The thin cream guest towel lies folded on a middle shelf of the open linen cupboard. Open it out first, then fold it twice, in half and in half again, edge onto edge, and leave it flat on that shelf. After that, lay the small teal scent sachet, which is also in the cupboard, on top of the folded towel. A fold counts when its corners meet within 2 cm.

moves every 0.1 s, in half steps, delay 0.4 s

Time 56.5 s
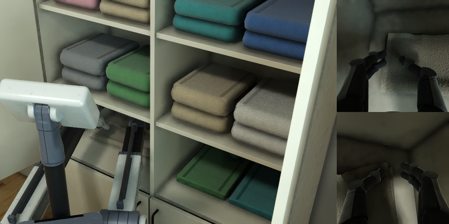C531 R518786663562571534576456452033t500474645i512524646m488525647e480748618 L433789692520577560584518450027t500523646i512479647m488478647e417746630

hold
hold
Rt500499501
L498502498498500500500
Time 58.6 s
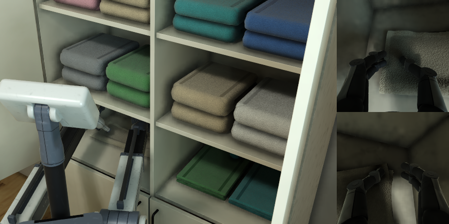C531 R522789660562571534576456452035t500473646i512525646m488525647e482750615 L433792692520578560584517449027t500523645i512479647m488478647e417748630

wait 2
R500496498
R500488498
R493476497t500501499
R489468494
R491476493
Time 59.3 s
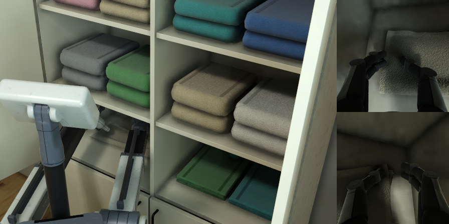C531 R522789660562571534576456452035t500473646i512525646m488525647e483750615 L433792692520578560584517449027t500523645i512479647m488478647e417748630

R495490497t500499500
hold
hold
R501506506509510503500t500503500i500497500m500496499
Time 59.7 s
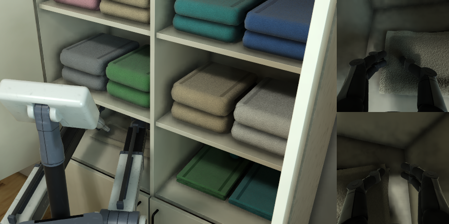C531 R521783659562571534576456452034t500474645i512525646m488525647e482747614 L433792692520578560584517449027t500523645i512479647m488478647e417748630

R502510512517522507500t500502500i500499500m500497499
R504512514522528509500t500506499i500495499m500494498
R504512512524528508500t500500501i500499500m500499500
R504512514524528508500t500505499i500496499m500496499
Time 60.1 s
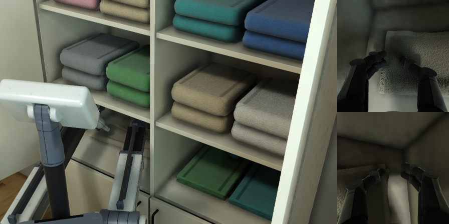C531 R520783659562571534576457451034t500474645i512525646m488525647e481746614 L433792692520578560584517449027t500523645i512479647m488478647e417748630

R502512514524526508500t500500501i500500501m500501501
R504512514522526509500t500504499i500498500m500498500 Lm500501500
R504512512522528509500t500498501i500501501m500502501
R504512512522528509500
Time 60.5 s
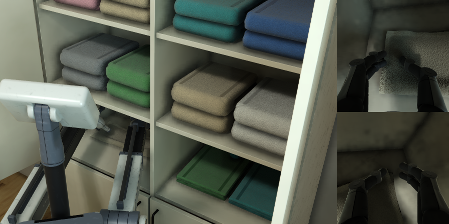C531 R521785662564569532566471431027t500477645i512522646m488521646e481748617 L433792692520578560584517449027t500523645i512479647m488478647e417748630

R502512512522526509500 Lt500500501
R501508508513516506500
hold
hold
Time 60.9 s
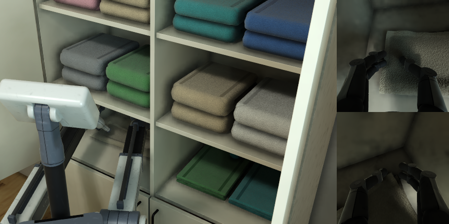C531 R522788665566569530552487416025t500479645i512521646m488521646e481750622 L433792692520578560584517449027t500523645i512479647m488479647e417748630

Lm500500499
Lm500499500
R499504496 Lt500501500m500499500
R499510494 L498504500500500502500
hold
R498506498 Lm500500501
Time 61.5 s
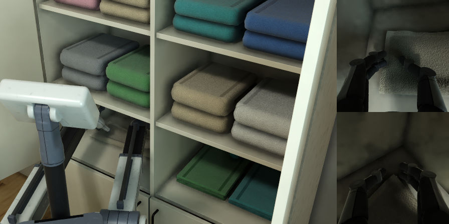C531 R523789667567569529544495410027t500477646i512521647m488522647e481751624 L433792692520578560584517449027t500522646i512479647m488479646e417748630

R498502498 L500504498
hold
hold
hold
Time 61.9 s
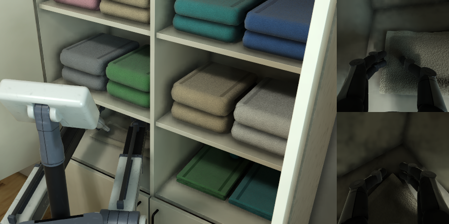C531 R523790666567569529544495410027t500477646i512521647m488522647e481752624 L433792692519578560584518449027t500523646i512479647m488478646e417748630

Lt500500499
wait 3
Lm500500499
Lt500500501
R498504500
hold
R500504500
R505502503
R507502507 Lm500500501
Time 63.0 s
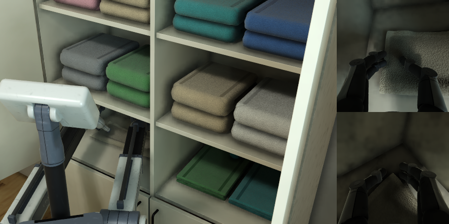C531 R522790666567569529544495410027t500477646i512521647m488522647e481752624 L433792692519578560584518449027t500523645i512479647m488479646e417748630

R508502511
R508502511
R508502511m500499500
R507500509
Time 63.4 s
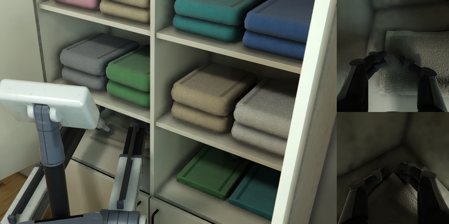C531 R523791667567569529544495410027t500477646i512521647m488522647e481753624 L433792692519578560584518449027t500523645i512479647m488478646e417748630

R507500507
R505500505
hold
Lt500501500
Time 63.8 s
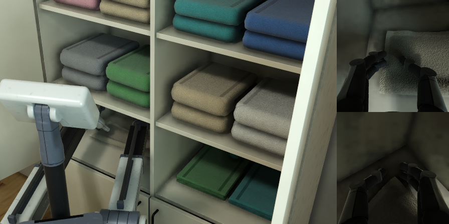C531 R524791669567569529544495410027t500477646i512521647m488522647e482753627 L433792692519578560584518449027t500523646i512479647m488479647e417748630

Rm500501500
hold
R497498496500498500500 L498502498
R492484489496486501500 L497490494m500499500
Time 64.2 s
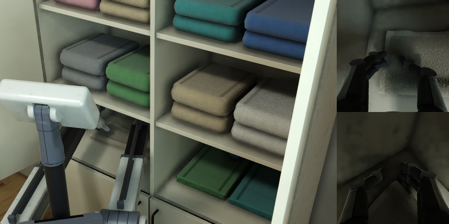C531 R525791671567569529544495410027t500477646i512521647m488521647e483753628 L433792692519578560584518449027t500523645i512479647m488479647e417748630

R484472478490472502500 L494478489
R475478468488466502500 L492468485
R466492463486464502500 L487468480
R463498461486464504500 L468474448494500499500t500499500m500501500
R463500461486466504500 L445484411486500500500
R463500461486466504500 L434486391484500501500
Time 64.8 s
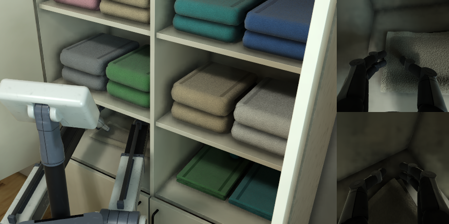C531 R524788669563570533553493415027t500477646i512521647m488522647e484750624 L432789691519578560584518449028t500523645i512479647m488478647e417746629

R462500464486466502500 L434488389484500501500
R471506468490474502500 L434488391484498501500
R478514477492482503500 L434486391482500501500
R488520486 L434486391482500501500
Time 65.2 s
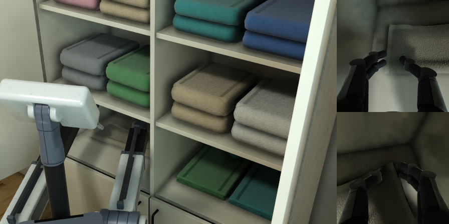C531 R516787661552575541573486433027t500477646i512521647m488522647e483747612 L425784681519581556584516449027t500523645i512479647m488478647e411740621

R495520493 L434484391484500501500
R497514496500500500500 L434484391484500501500
L434484391484500501500
L434484391486500498500
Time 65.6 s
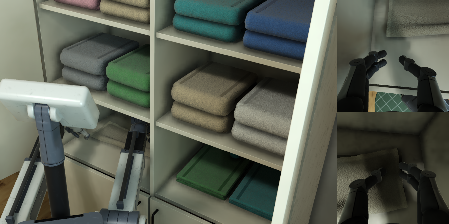C531 R510788655542579544585483450027t500477646i512521647m488522647e482746604 L412781657519586547585510448026t500522645i512479647m488479647e399735604

Rm500499500 L437484399486500498500
L461490433490500500500
hold
L498502498
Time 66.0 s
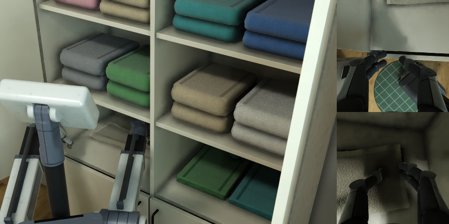C531 R509791654542579544585483451027t500478646i512521647m488522647e482748603 L398777634519591537585504447026t500522645i512479647m488479647e388731588

hold
hold
hold
L502502498
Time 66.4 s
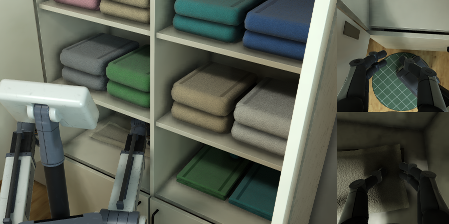C531 R509791654541579544585483451027t500478646i512521647m488522647e482748603 L390775620520593531585500447026t500522645i512479647m488479647e381729577

hold
Rt500499500
L500502500
hold
hold
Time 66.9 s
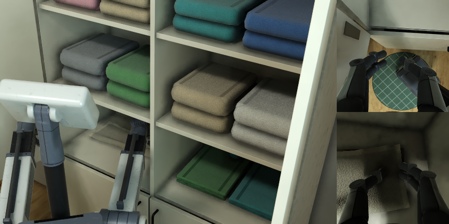C531 R509791654541580544585483451027t500478646i512521647m488522647e482748603 L390775620520593531585500447026t500522645i512479647m488479647e381729578

R498504500500500498500t500502499i500498499m500498499 L500502498
R496504501497500494500t500508498i500494498m500494498
R494502501497500492500t500512496i500490497m500490497
R492502503497500492500t500512496i500490497m500490497
R492502503495500493500t500509497i500492498m500492498
R492502503494500491500t500506498i500494499m500494499
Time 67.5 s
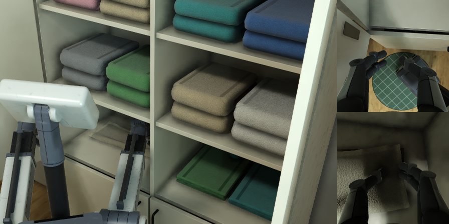C531 R509791654542579544585483451026t500478645i512521647m488521646e482748603 L390775620520593531585500447026t500522645i512479647m488479647e381729578

R494502503494500489500t500504499m500495499
R494500503494500489500t500504499i500496499m500495499
R496500501m500495499
Rt500504499i500497500m500494499
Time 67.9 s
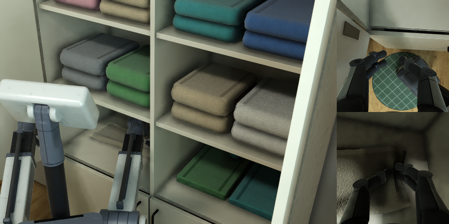C531 R508791655546578542584477451004t500490641i512511643m488512644e479749605 L390775620520593531585500447026t500522645i512479647m488479647e381729578

R500502498t500504499i500497500
Rt500505499m500494498
Ri500497499m500493498
Rt500506498i500497499
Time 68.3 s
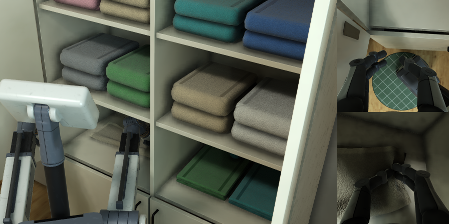C531 R507791656551577539582469452000t500493641i512507643m488510644e475749607 L390775620520593531585500447026t500522645i512479647m488479647e381729578

R500502500500500498500m500492498
Ri500497499m500492497
R500502498500500500500t500506498
Rm500491497
Rt500507497i500498500
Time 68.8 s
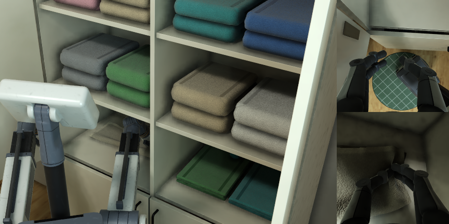C531 R506791656551577539582469452000t500494642i512504643m488510645e475749607 L390775620520593531585500447026t500522645i512479647m488479647e381729578

hold
Ri500497500
Rt500507497i500497499m500490496
R502504500
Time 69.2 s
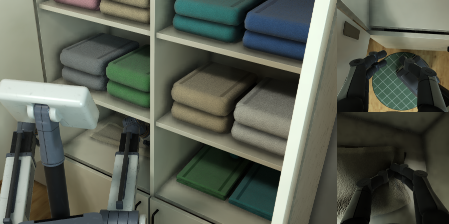C531 R506791656552576539582469452000t500494642i512503643m488510646e475750607 L390775620520593531585500447026t500522645i512479647m488479647e381729578

Rt500508497
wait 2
R492486503500500498500i500497499m500489496
R485468506499498494500
R481460509499498492500t500508496
R481460509501498492500
R488476504
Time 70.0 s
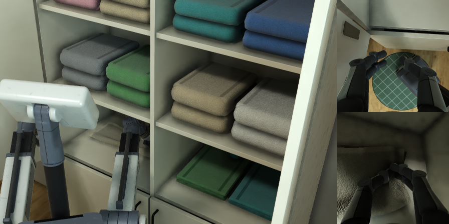C531 R507791656552576539582469452000t500495643i512502643m488510646e475750608 L390775620520593531585500447026t500522645i512479647m488479647e381729578

hold
hold
hold
R509512493501502504500
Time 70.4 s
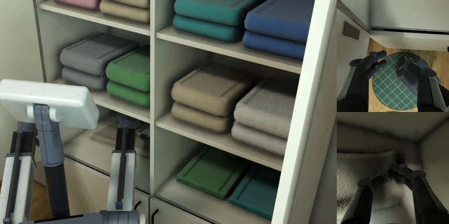C531 R503783658555574539581464454000t500495643i512502644m488510646e471745610 L390775620520593531585500447026t500522645i512479647m488479647e381729578

R516524487499502508500
R518530487500502510500
R513526490
R507524493
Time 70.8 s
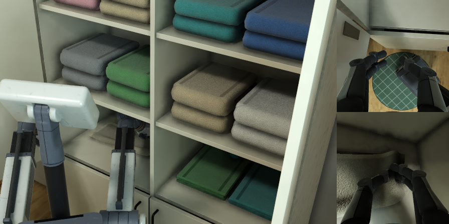C531 R503783658555574539581464453000t500495643i512502644m488510646e470744610 L390775620520593531585500447026t500522645i512479647m488479647e381729578

R503522495
hold
hold
R500502498
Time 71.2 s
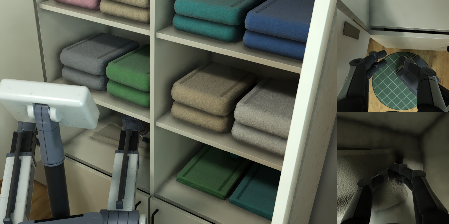C531 R506788656552577538582468452000t500495643i512502644m488510646e475747608 L390775620520593531585500447026t500522645i512479647m488479647e381729578

hold
R502502498502500502500
R507500493507502509500t500501499i500503501m500496498
R512496488511504517500t500488502i500515503m500508500
R513498490510504513500t500479502i500522503m500516500
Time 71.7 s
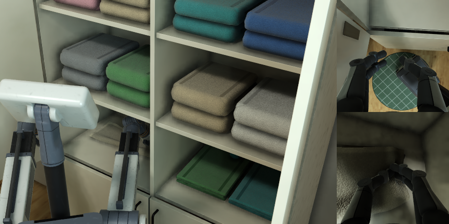C531 R506790655552577538582468452000t500495643i512502644m488510646e475749607 L390775620520593531585500447026t500522645i512479647m488479647e381729578

R507500495t500479502i500521502m500517501
R505502495504504499500m500511501
R505500495
R505502495504504499500t500497500
